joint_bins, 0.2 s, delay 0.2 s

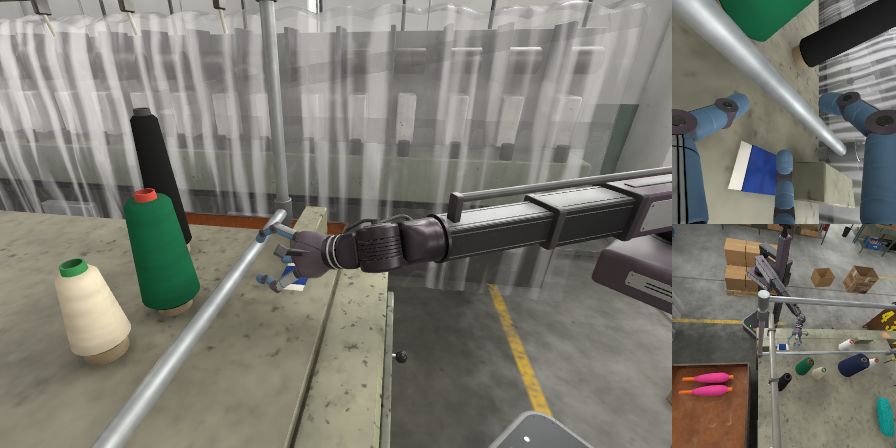R joints -71 156 189 -62 -50 131, 509 842 1295, 84 40 -36, 53 -71 46, 72, tips 0 -44 146, 38 22 147, -38 22 146. Torso joints 905. Camera -40 1070 1660, 73 -52 -45, -58 -81 -1

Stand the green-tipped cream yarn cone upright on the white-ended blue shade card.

129 134 134 115 160 133 130 128 128 128 128 128 128 128 128 128 128
